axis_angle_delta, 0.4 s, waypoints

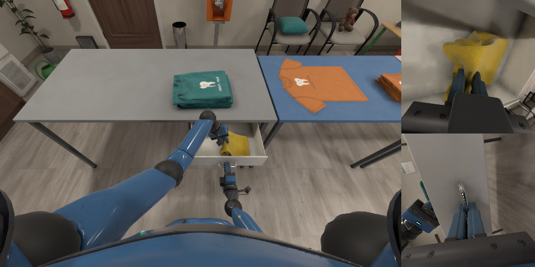R 443 -139 694, 97 0 -24, -24 0 -97, 8. L 574 -136 731, 0 -47 -88, 0 -88 47, 17. Base. Head 0 56. Camera 102 0 1505, 56 0 -83, 0 -100 0

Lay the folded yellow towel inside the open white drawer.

right position: -0.1 0.0 0.2; rotation: 0.72 -0.64 -0.27 0.4; gripper: 0.3
left position: 0.0 2.4 -2.7; rotation: -0.95 0.05 0.32 1.2; gripper: 1.0
base: 0.0 0.0 0.0
head: -0.1 0.1
